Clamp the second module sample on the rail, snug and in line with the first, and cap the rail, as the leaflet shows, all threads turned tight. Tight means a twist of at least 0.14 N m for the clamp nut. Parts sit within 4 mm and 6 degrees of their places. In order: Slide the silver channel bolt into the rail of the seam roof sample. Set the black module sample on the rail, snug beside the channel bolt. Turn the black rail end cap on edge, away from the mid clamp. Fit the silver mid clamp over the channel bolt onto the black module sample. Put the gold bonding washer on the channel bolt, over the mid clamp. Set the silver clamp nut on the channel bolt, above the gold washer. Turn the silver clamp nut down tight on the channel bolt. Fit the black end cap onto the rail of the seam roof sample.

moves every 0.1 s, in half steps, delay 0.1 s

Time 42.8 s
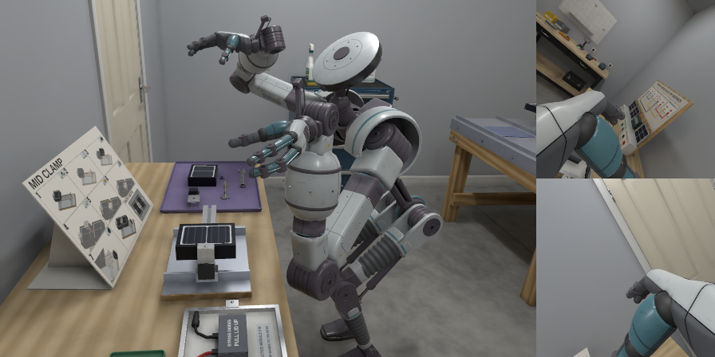C523 R452542617442539429419480555119t521486652i530630654m506630655e477581737 L492573452409524467466500594119t521513652i530370654m506370654e539675490

hold
Ri499500500m500498500
Ri497500500m500476498
Ri494500500m501446482
Ri493500499m502433454
Rm502450448
Rm502478462
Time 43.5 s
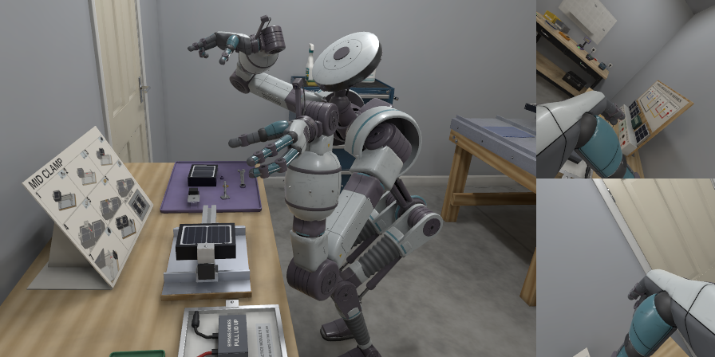C523 R452542617442539429419480555087t521486652i523626654m507560614e477581737 L492573452409524467466500594119t521513652i530370654m506370654e539675490

hold
Rm501498492
Ri499499500m500499494
R500498500t500503501i499496500
R500496500t500507501i500493500
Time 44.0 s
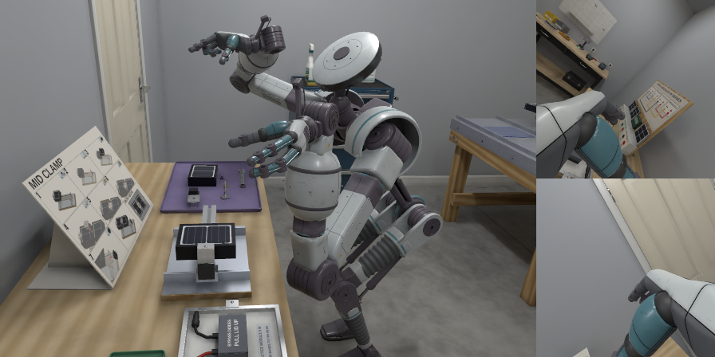C523 R452542617442539429419480555080t521487652i521621655m508554594e477581737 L492573452409524467466500594119t521513652i530370654m506370654e539675490

R500496500t500510501i500493499
Rt500511501i500493499
R500498500t500510500i500493499
Rt500511500i500492500
Rt500511500i500490496
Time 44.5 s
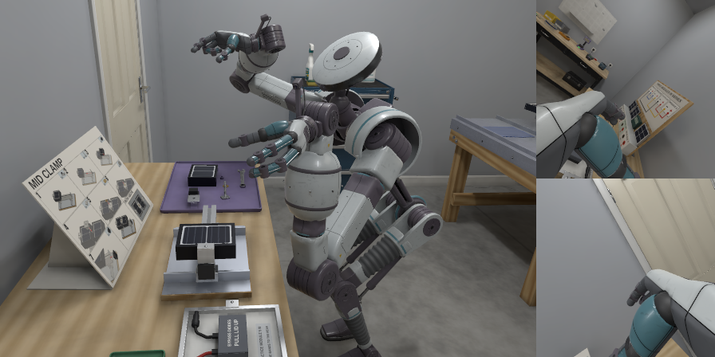C523 R452541617442539429419480555058t522503653i522609655m508554593e477580737 L492573452409524467466500594119t521513652i530370654m506370654e539675490

Rt500510499i501489491
Rt500510493i502490485
R500498500t502511486i503491484 L500496500e494498505
R501490502t502510483i502491490e495498494 L500488500e480492520
R501478502t502506487i502491496e492494491 L503478500e471482530
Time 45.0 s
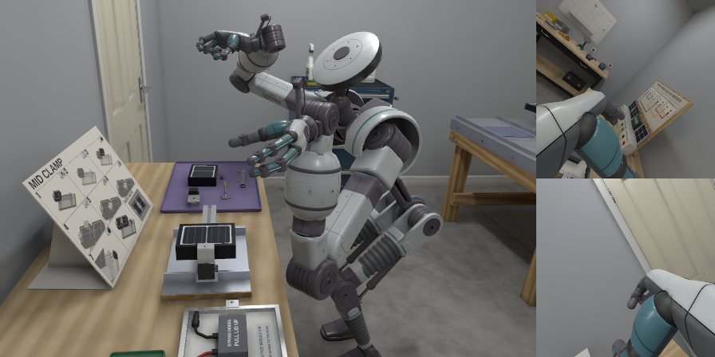C523 R452540617442539429419480555032t524521641i525592636m508554593e477580736 L492572452409524467466500594119t521513652i530370654m506370654e537674492

R501470502t500506492i501490499e495484491 L503470500e472472535
R503462500t500508497i501494500e498474491 L501460502e473462536
R503452500t500510499i500495500e499466493 L501452502e472454535
R502446499t500508500i500497500e498462491 L502446499e469446532
R500442500t500503500i500497500e498458489 L500440500500500503500e467440529
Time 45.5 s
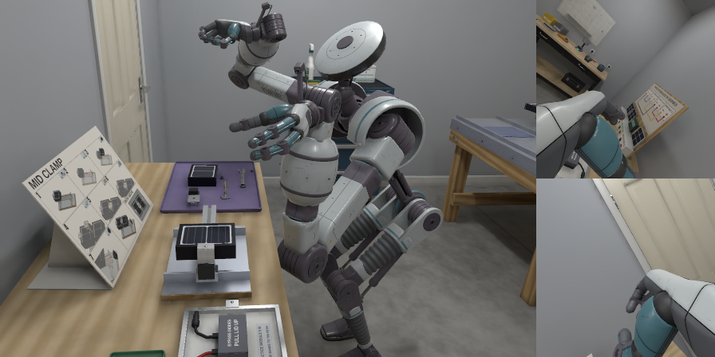C523 R452531615442540429419480554015t524532634i526581636m508554593e476575734 L493564450409524467466500594119t521514652i530370654m506370654e531666499

R502498514t500501500e504496505 L499500508499500498500 B500500500
Rt500501500
Rt500503500
R502500496t500501499i500498499m500500499
Rt500501499m500500497 L499500498
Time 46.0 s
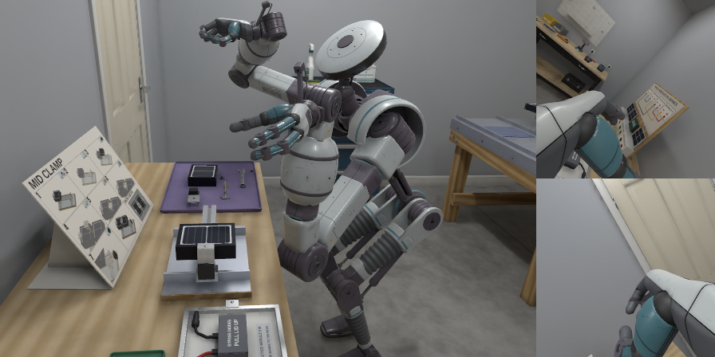C523 R452531617442539429419480555011t524535634i526580635m508554593e476574734 L493564451409525467466501594119t521514652i530370654m506370654e531666499

Rt501502499i501497499m500499496
Rt500502500i500501500m500500501 B500502500
B500506501
Rm500501503 B500510502
B500514503
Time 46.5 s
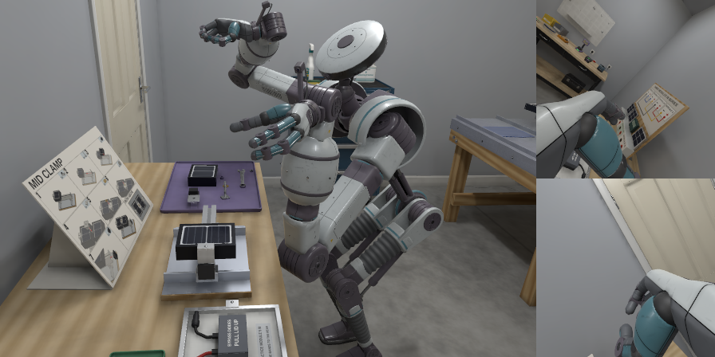C523 R453531616442539428419480555009t524537633i526580635m508554593e477574732 L493564450409525466466501594119t521514652i530370654m506370654e532666497

B500517503
B499521503
R500500500 B499524504
B500527505
B500530505
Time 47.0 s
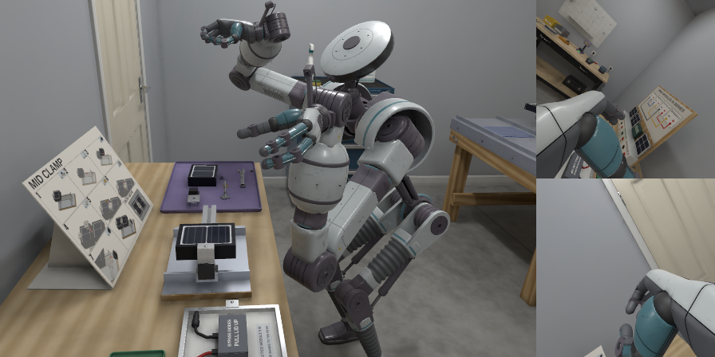C523 R456531603443539428418480554009t524537633i526580635m508554593e478574720 L499564437410525465464501593119t521514652i530370654m506370654e537666485

B500533506
B499535506
B499536507
B499537506
B500539507
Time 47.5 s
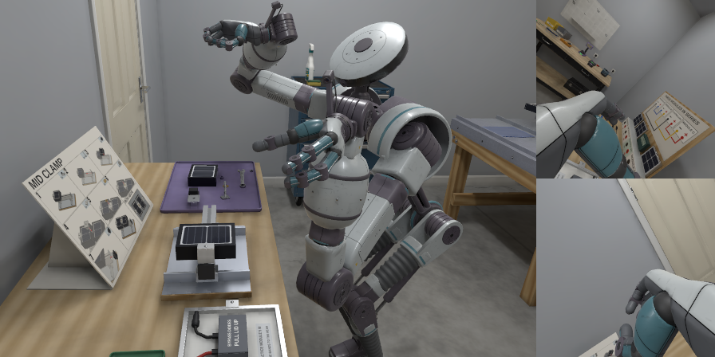C523 R462531581445539426417480552009t524537633i526580635m508554593e482574699 L509564417410525463462501593119t521514652i530370654m506370654e546666466

B500540507
B500541507
B499540507
B499540507
B499539507
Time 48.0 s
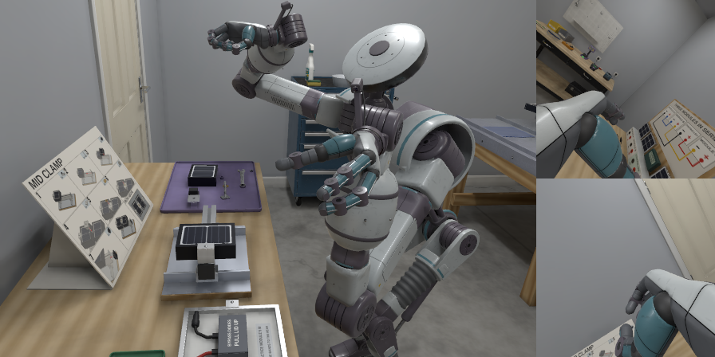C523 R469531557447539425415480549009t524537633i526580635m508554593e486574676 L520564394411525461460501592119t521514652i530370654m506370654e556666444

B500538507
B500537507
B500535506
B499533505
B499531505
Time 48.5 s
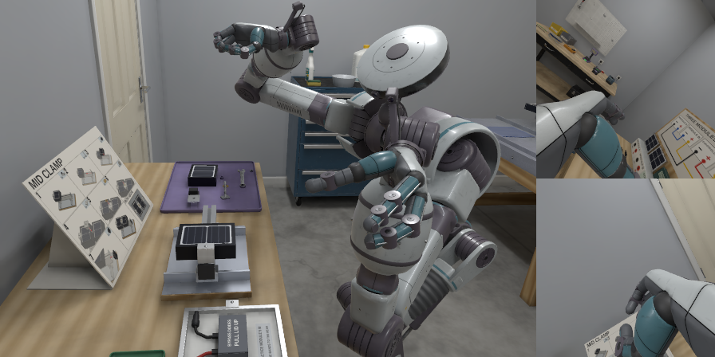C523 R476531536448539424414480548009t524537633i526580635m508554593e490574655 L531565374412525459458501591119t521514652i530370654m506370654e566666425

B499528505
B500525505
B500521504
B500518503
B500515502
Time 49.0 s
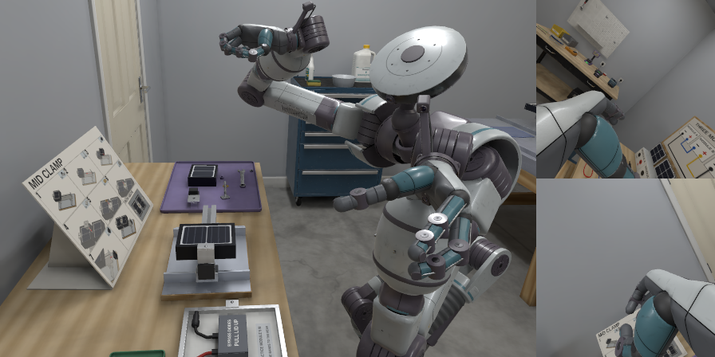C523 R481531522450539423414480546009t524537633i526580635m508554593e493574641 L539565361413525458457501590119t521514652i530370654m506370654e572666413

B500511502
B500507501
hold
hold
hold
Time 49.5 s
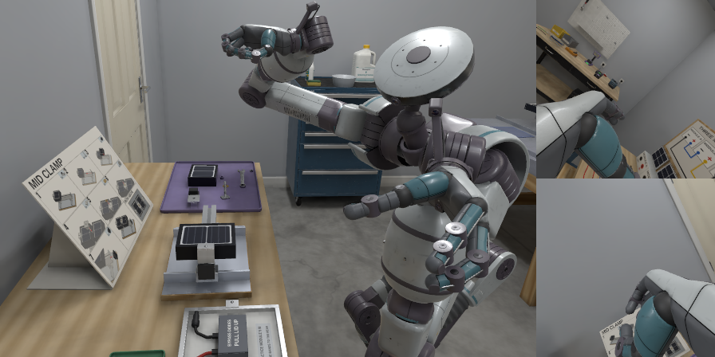C523 R483531518450539423414480546009t524537633i526580635m508554593e494574637 L541564357413525457456501590119t521514652i530370654m506370654e574666409

hold
hold
hold
hold
hold
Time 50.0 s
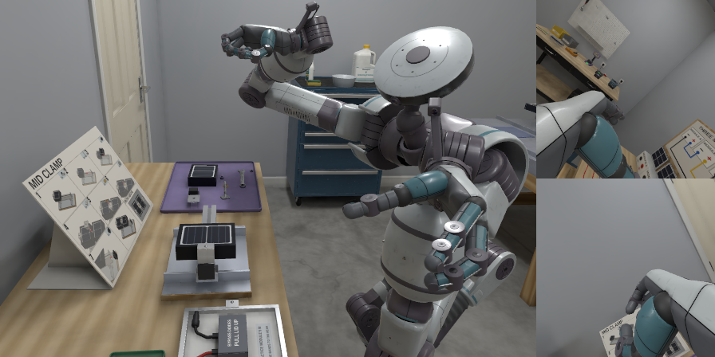C523 R483531519450539423414480546009t524537633i526580635m508554593e494574637 L540564358413525457456501590119t521514652i530370654m506370654e574666409

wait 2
R500504497499500498500
R498508494499498496500
R496514493498496491500
R497520490497494490500
R497524487495494488500e500512503
R496528483494494484500e500510506
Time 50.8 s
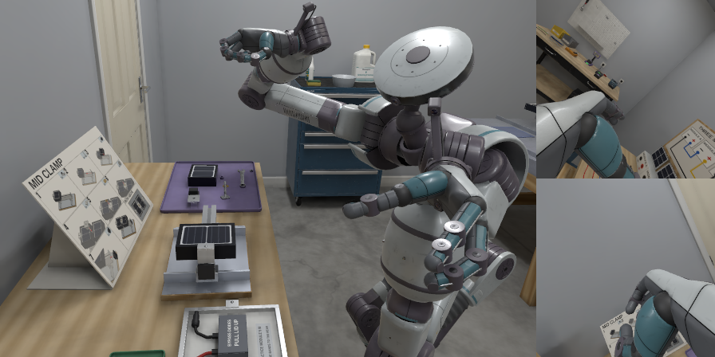C523 R482535516455540421411486544009t524537633i526580635m508554593e494577637 L540564358413525457456501590119t521514652i530370654m506370654e574666409

R494534481492492481500e503512503
R495540478492492478500e498518501
R497544479491492474500e497522503
R500546476488490471500e498526504
R499552474488490468500e499528508
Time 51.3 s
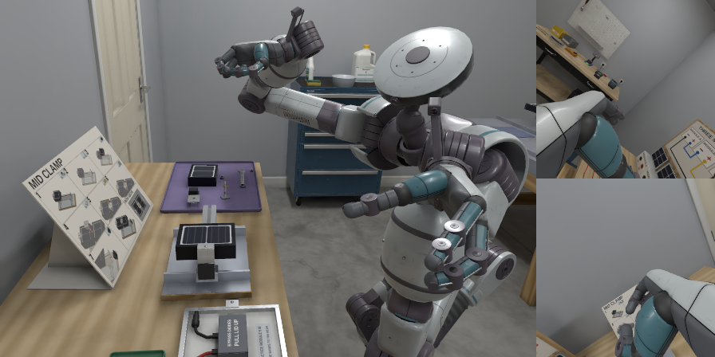C523 R482545511468541415408507538009t524537633i526580635m508554593e494582638 L540564358413525457456501590119t521514652i530370654m506370654e574666409

R501556473487490464500e501528510
R503558473486490459500e501530507
R508560472482492455500e501534507
R512562471481492450500e502536509
R516562473481492448500e504536507
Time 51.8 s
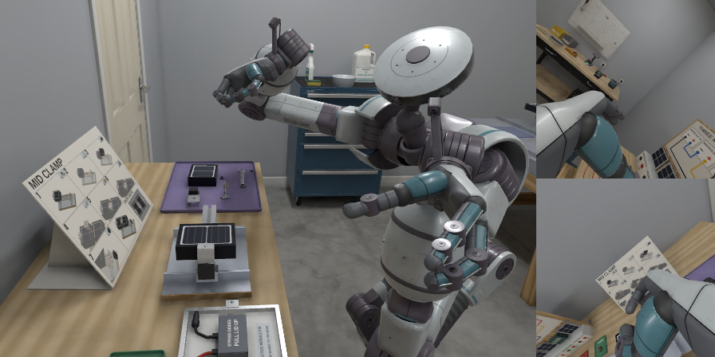C523 R484560503490536407415545527009t524537633i526580635m508554593e494590640 L540564358413525457456501590119t521514652i530370654m506370654e574666409

R520558475482494445500e505532509
R525552474482494442500e504532507
R528544474482494439500e504532507
R532534475482494439500e504528505
R536522477482492439500e505526509
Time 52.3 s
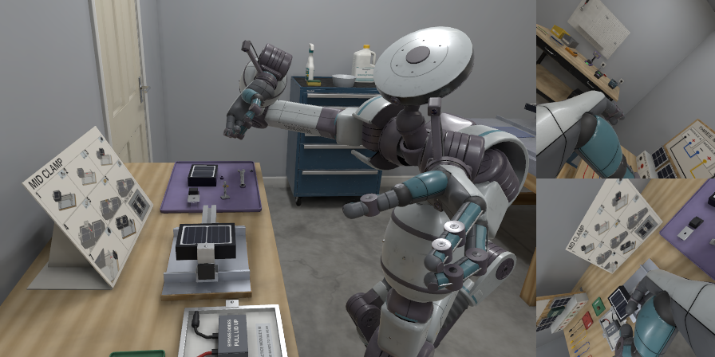C523 R491572496510519402448585512009t524537633i526580635m508554593e495598641 L540564358413525457456501590119t521514652i530370654m506370654e574666409

R538510480480492440500e505526506
R538494480480492440500e504518505
R540480482479490442500e504514505
R538464483479488444500e502510506
R535452486477488446500e501506502
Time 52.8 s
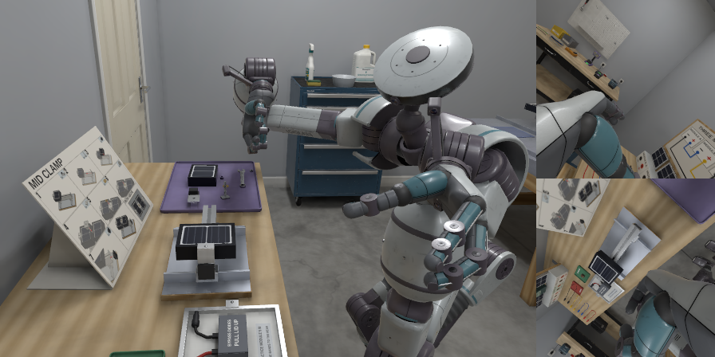C523 R502571490520493402499600493009t524537633i526580635m508554593e496602643 L540564358413525457456501590119t521514652i530370654m506370654e574666409

R532438488476490447500e501500502
R525430492474490448500e501500502
R517424496474492448500e501498502
R506420498474494446500e501498502
R494416500476496444500e500498500
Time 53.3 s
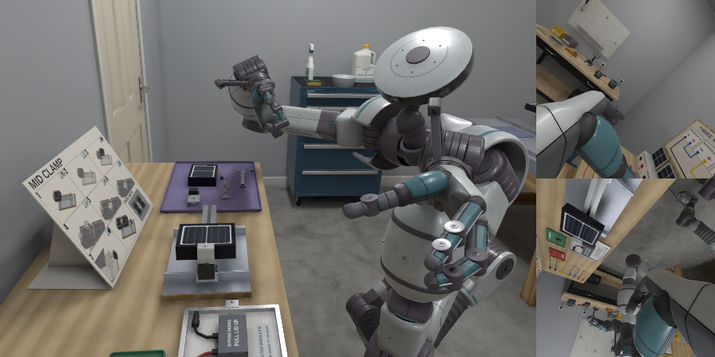C523 R508553488516464408546585475009t524537633i526580635m508554593e496601643 L540564358413525457456501590119t521514652i530370654m506370654e574666409

R481414503476496441500e499500498
R473418505476498441500e499502498
R458422507478502440500e500500500
R448426507479504439500e500498500
R437434509482504436500e500498500
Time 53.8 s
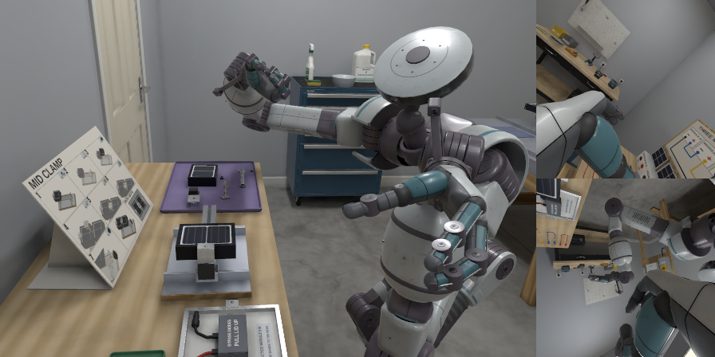C523 R500530489490445417582543462009t524537633i526580635m508554593e496600643 L540564358413525457456501590119t521514652i530370654m506370654e574666409

R428444509484506435500e499504498
R420454508487508435500e497506497
R414466508489508435500e497504497
R410478509491508434500e500498500
R411492507494508434500
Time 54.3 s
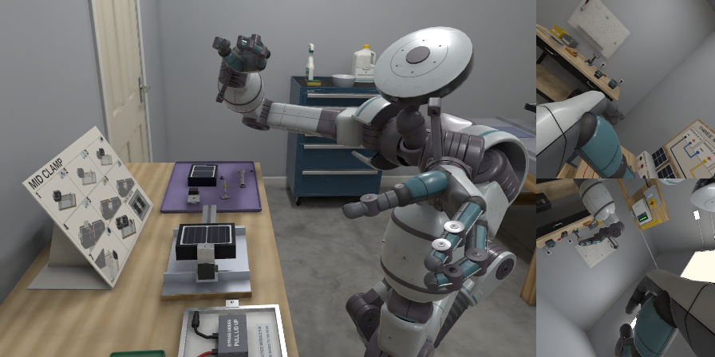C523 R478519492454453425588486455009t524537633i526580635m508554593e496599643 L540564358413525457456501590119t521514652i530370654m506370654e574666409

R411504507498508433500
R413518506501508433500
R419528507502508435500e500500500
R423540505505508435500e499502498
R430552505509508437500e499502498
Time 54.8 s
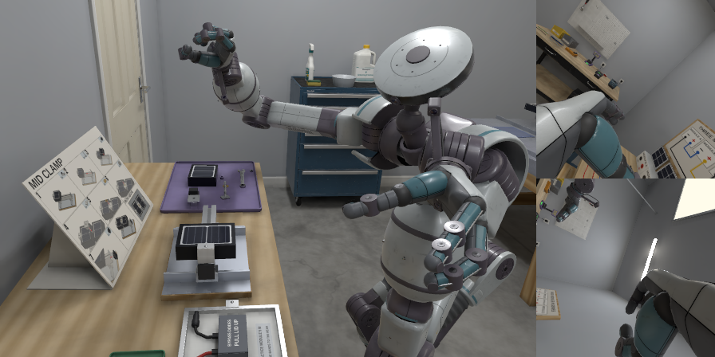C523 R455524493431489428562439450009t524537633i526580635m508554593e496598643 L540564358413525457456501590119t521514652i530370654m506370654e574666409

R437562509513508439500e501498502
R444570514516508442500e503498503
R453576522521508445500e506496510
R461582528527508448500e506494510
R473586533531506453500e508492512
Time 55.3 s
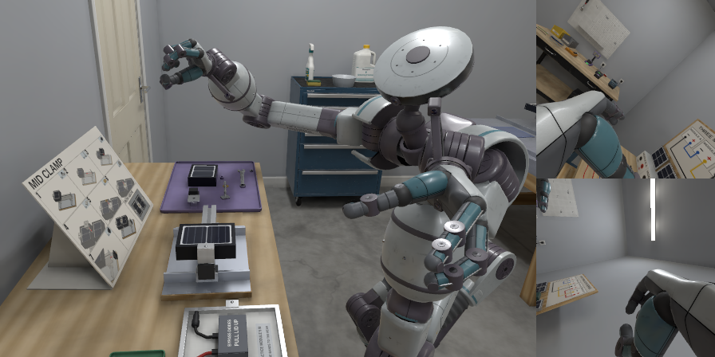C523 R439544497433536435520425437009t524537633i526580635m508554593e497597645 L540564358413525457456501590119t521514652i530370654m506370654e574666409

R489588539533502456500e509492513
R501586547536498459500e510490515
R513584552537494460500
R524582553537488460500
R531578555536484462500
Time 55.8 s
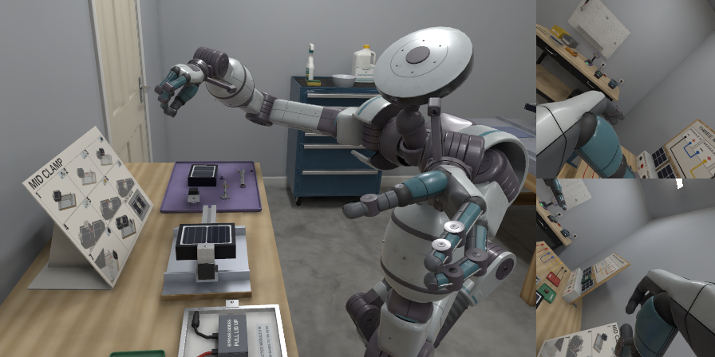C523 R439569510455575452496445417010t524537633i526580635m508554593e500596649 L540564358413525457456501590119t521514652i530370654m506370654e574666409

R534576555536480462500
R536572554534478463500
R534570552531478463500
R530570551528478462500
R525568550527478464500
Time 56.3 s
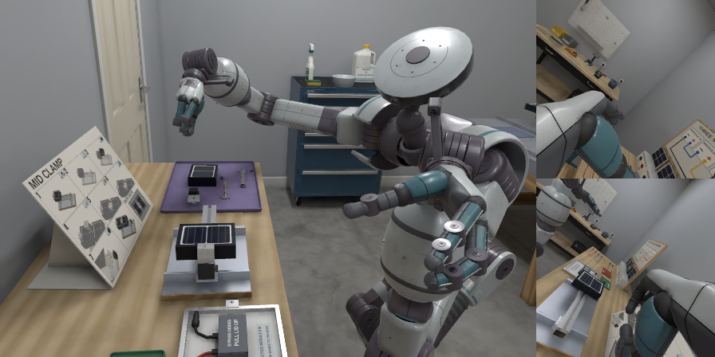C523 R450589525490596472499472404010t524537633i526580635m508554593e501597650 L540564358413525457456501590119t521514652i530370654m506370654e574666409

R520566548527478464500
R516564547524480464500
R514562544523480465500
R510558542521482466500
R508556540521482469500
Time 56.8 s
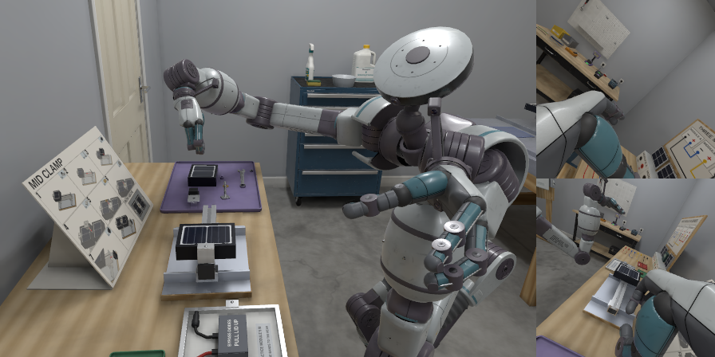C523 R457605538524597494512490401010t524537633i526580635m508554593e499602647 L540564358413525457456501590119t521514652i530370654m506370654e574666409

R507550539518482472500
R504546536516484473500
R505542533515484474500
R505538533513486475500
R502532530512486477500
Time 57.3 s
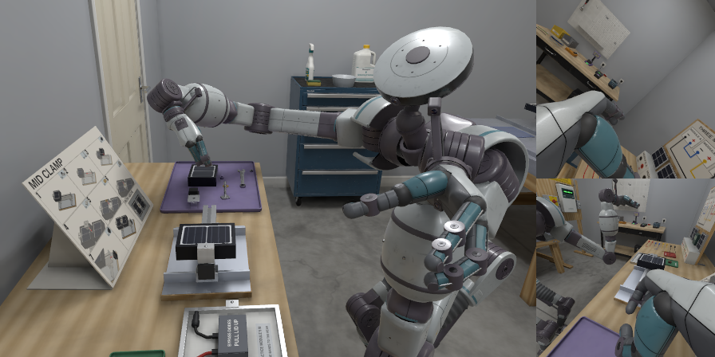C523 R460617549547588512526499403010t524537633i526580635m508554593e496606643 L540564358413525457456501590119t521514652i530370654m506370654e574666409

R502528527510486481500
R502524524508488482500
R501522523507490484500
R501518520507490486500
R502514517505492488500
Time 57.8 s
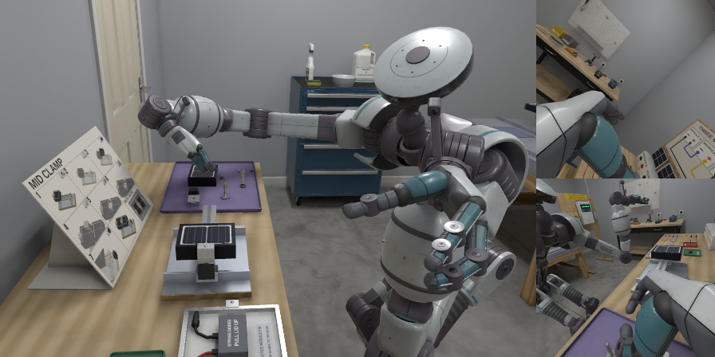C523 R461623557559577523536500407010t524537633i526580635m508554593e495610640 L540564358413525457456501590119t521514652i530370654m506370654e574666409

R502512514505494490500
R500510513503494492500
R499506508
R500504506500498497500
hold
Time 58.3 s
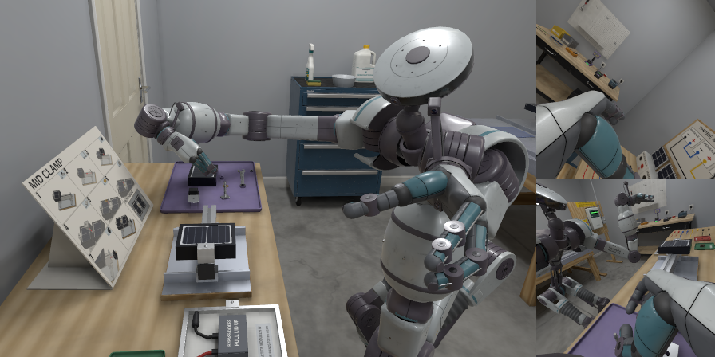C523 R461625560563572528541500409010t524537633i526580635m508554593e494611639 L540564358413525457456501590119t521514652i530370654m506370654e574666409

hold
hold
R511534504
R521570509
R526590512e521524527
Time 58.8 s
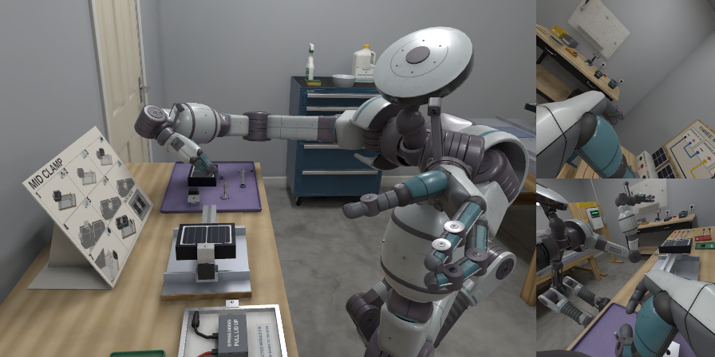C523 R463630561563572528541500409010t524537633i526580635m508554593e496614641 L541564357413525457456501590119t521514652i530370654m506370654e574666409

R522580510
R514550507
hold
hold
hold
